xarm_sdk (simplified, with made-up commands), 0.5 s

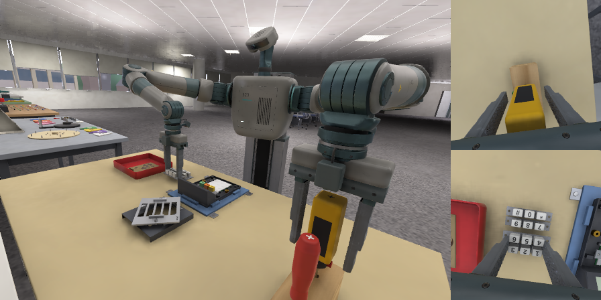R 468 -222 35, 0 0 -100, 20 98 0, 67. L 761 364 131, 0 0 -100, 25 97 0, 77. Base. Camera 1103 351 376, -85 -44 -27, -47 88 5
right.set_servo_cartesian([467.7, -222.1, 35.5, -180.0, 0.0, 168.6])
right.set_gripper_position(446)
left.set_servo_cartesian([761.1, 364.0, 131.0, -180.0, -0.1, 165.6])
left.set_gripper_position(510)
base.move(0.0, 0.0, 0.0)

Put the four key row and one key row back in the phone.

right.set_servo_cartesian([471.9, -109.9, 74.0, -179.9, -0.1, 168.6])
right.set_gripper_position(380)
left.set_servo_cartesian([761.1, 364.5, 130.9, -179.9, -0.1, 165.6])
